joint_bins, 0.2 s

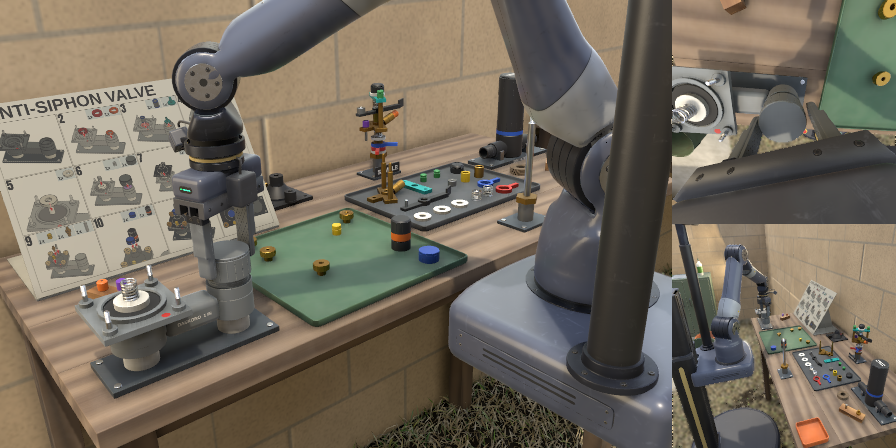R joints -55 36 83 0 61 35, 328 386 106, 1 0 -100, 36 -93 0, 64. Torso joints 502. Base. Camera -346 723 443, 74 -56 -37, -62 -79 -4

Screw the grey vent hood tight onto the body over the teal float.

128 127 129 129 126 43 149 128 128 128 128
